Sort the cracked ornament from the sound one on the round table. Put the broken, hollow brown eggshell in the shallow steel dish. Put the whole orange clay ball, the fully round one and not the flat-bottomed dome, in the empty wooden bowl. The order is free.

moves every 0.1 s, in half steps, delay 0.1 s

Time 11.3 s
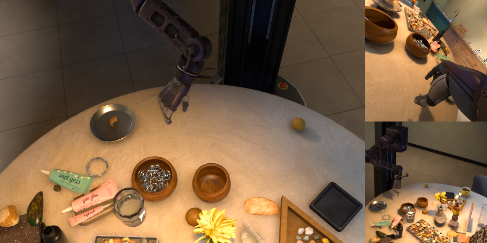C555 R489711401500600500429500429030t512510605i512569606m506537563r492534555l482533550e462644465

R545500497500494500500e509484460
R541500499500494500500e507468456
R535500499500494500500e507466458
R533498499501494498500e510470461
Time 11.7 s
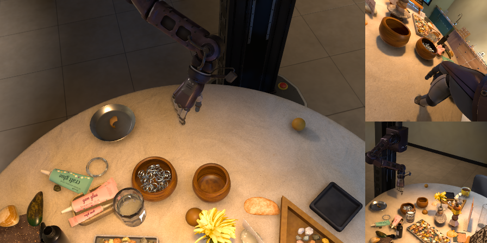C555 R498711400500600500433500426030t512510605i512569606m506537563r492534555l482533550e464644458

R533498499501494498500e513478464
R534500501e514480462
R534500501500496500500e517476459
R534498501502494501500e519478460
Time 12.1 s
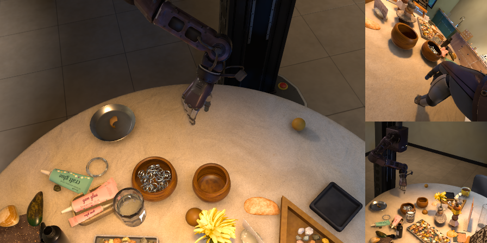C555 R505711400501600500435500424030t512510605i512569606m506537563r492534555l482533550e467639450

R543498500502492501500e526474451
R569498500500488500500e549460423
R590498497500484500500e576452401
R603496494502482501500e594454399
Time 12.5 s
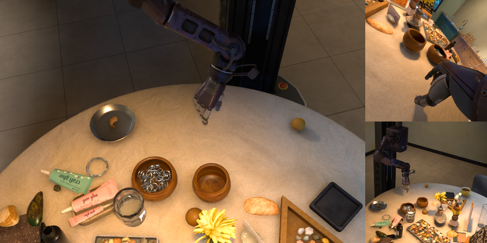C555 R515711400501600500440500420030t512510605i512569606m506537563r492534555l482533550e473633438

R609496497502482501500e607466408
R613496498502482501500e615478420
R615498499500484500500e615484436
R616498498500484500500e618484447
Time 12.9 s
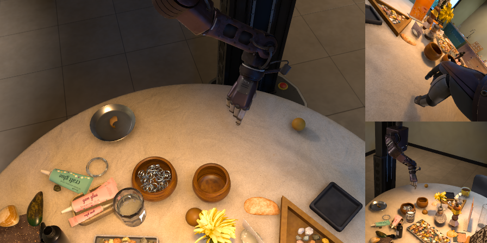C555 R537710399500600500451500413030t512510605i512569606m506537563r492534555l482533550e495625419

R616498498500484500500e612492460
R615498497500484500500e599500472
R610498498501484498500e601500482
R588506500501488498500e591494490
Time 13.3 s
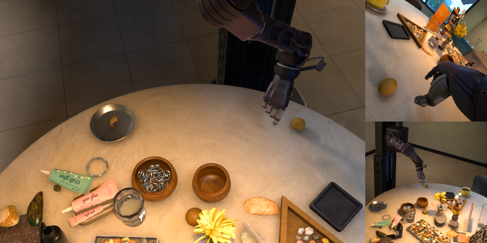C555 R561710398500600500461500408030t512510605i512569606m506537563r492534555l482533550e519624410

R564512500e571502495
R534512501
R513512501
hold
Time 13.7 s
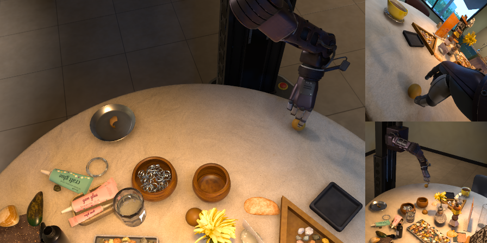C555 R575712398500600501466501406030t512510605i512569606m506537563r492534555l482533550e534624408

hold
R500500503499498502500
hold
hold
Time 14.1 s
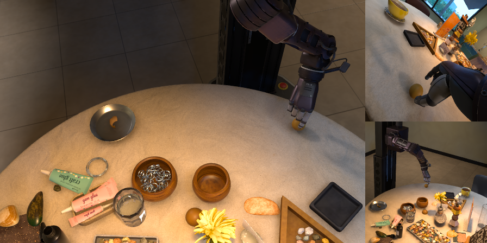C555 R575713398500600500466500406030t512510605i512569606m506537563r492534555l482533550e534625408

R500516503
R500532503498500499500
R500536503
R500528503
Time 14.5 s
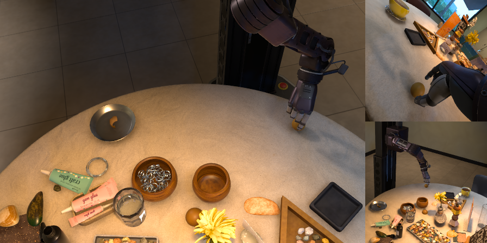C555 R575717398500600500466500406030t512510605i512569606m506537563r492534555l482533550e534628408

R502518501
R502510501
hold
hold
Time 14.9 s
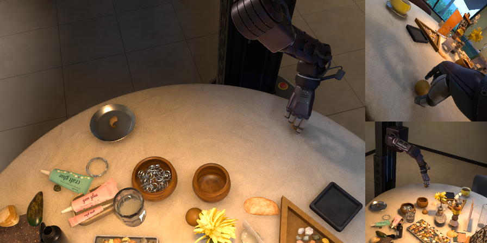C555 R574721398500600500466500406030t512510605i512569606m506537563r492534555l482533550e535631409

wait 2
Rt500506500i500495500
hold
Rt500506500i500495500
Rt500505500i500494500
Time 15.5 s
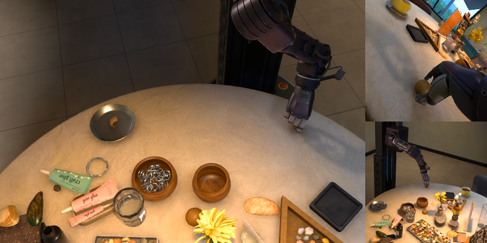C555 R574721398500600500466500406023t512515605i512565606m506537563r492534555l482533550e535632409

Rt500505500i500494500
Rt500501500i500498500
Rt501505499i501495499m500500499l501500499
Rt501509498i501492498m500500497r500500497l501500498
R502494501
R494470498t501510498i501491498m500500497l500500498e489472498
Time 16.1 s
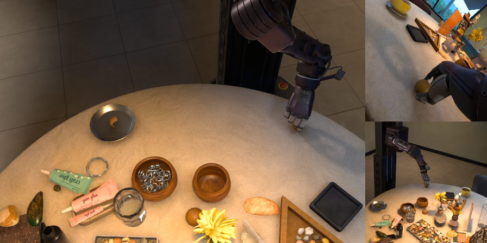C555 R574721398500600500466500406019t513517605i513561605m506537561r492534555l482533549e535631408

R484444488t500509498m500500497r500500498l500500498
R457442470r500500498
R430454449500502500500m500500497r500500498l500500498e424446508
R412466436500504500500e415458516
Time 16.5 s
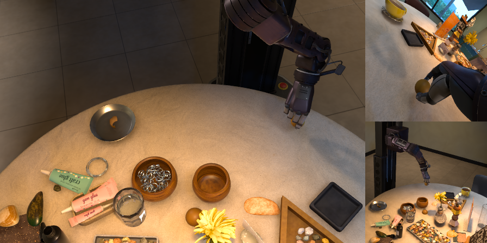C555 R570713395500600500466500406019t513517605i513561605m506537558r492534552l482533547e529624408

R408472433m500500498r500501498l500501498e397484524
R408476435502504501500e390512531
R406476434e392520538
R408476433499504502500e405530542
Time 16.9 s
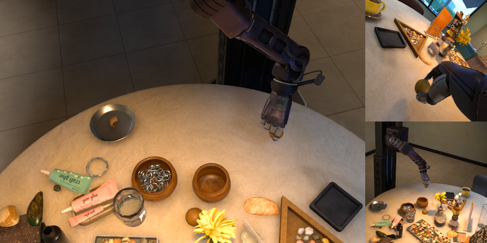C555 R552707381500600500464501407019t512517604i513561605m506537555r492534549l482534545e508620413

R409476434m500501499r500501499e416528544
R408478435499504502500e433524540
R405480433e451514532
R406486434
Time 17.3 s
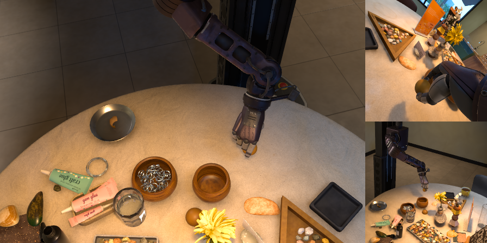C555 R532702367500600500462500408019t512517604i513561605m506537554r492535549l482534544e491625421

R412488436498502499500
R428498448
R448506462499502502500
R473510479
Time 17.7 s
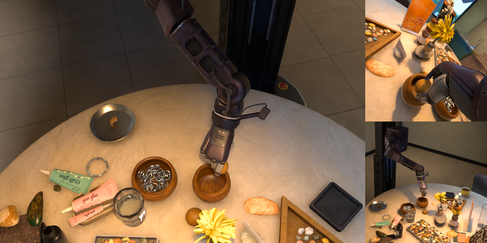C555 R514700353501600500461501408019t512517604i513561605m506538554r492536548l482534544e486626425

R491510492
hold
hold
hold
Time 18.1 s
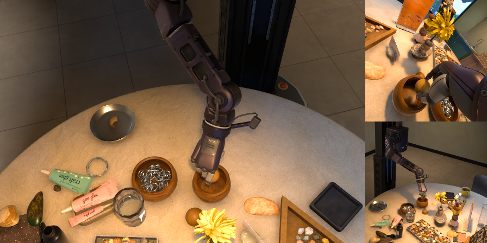C555 R509703350500600500460500408019t512517604i513561605m506538554r492536548l482534544e487628424

hold
R503522503
R502542504
R503548503e515518492
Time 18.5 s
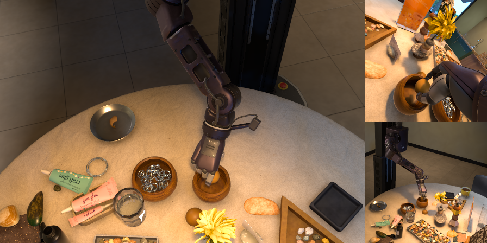C555 R510706351500600500460500408019t512517604i513561605m506538554r492536548l482534544e488629424

R502538501
R500524503
R502512504t501507499i501493499
R502502501t500502500i500498500
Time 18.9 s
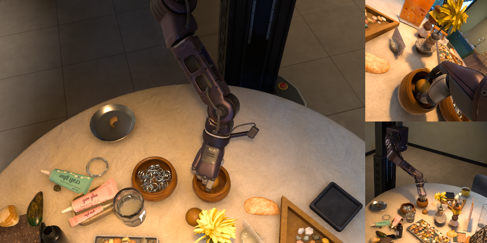C555 R510713351500600500460500408019t512517604i513561605m506538554r492536548l482534544e490633422

Rt500499500i500501500
Rt500498500i500502500
hold
hold
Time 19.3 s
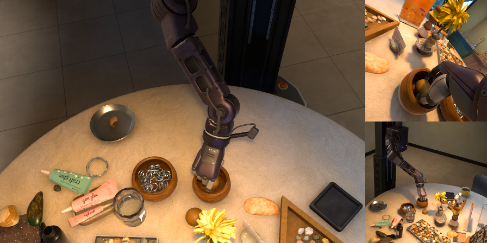C555 R510713350500600500460500408022t512516605i513563605m506538554r492536548l482534544e491633422

hold
hold
hold
hold
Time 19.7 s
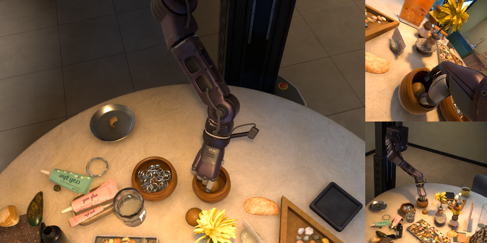C555 R510713350500600500460500408023t512515605i513563605m506538554r492536548l482534544e491633422

R500498503
hold
R500498503m500500501r500500501l500500501
Rm500499504r500500503l500499502
Rm500499506l501498503
Rm500499506r500500503
R502486501l500499502
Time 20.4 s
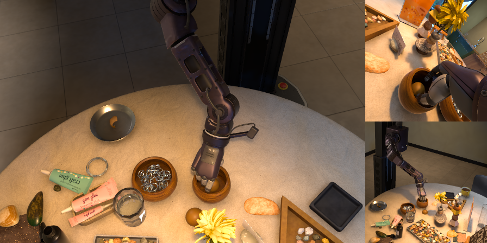C555 R510713351500600500460500408022t512515605i513563605m506537559r492535551l482533547e490633422

R502462501
R502434507m500500501r499500502l500500501
R504414517l500500501
R506408529t500488500i500512500
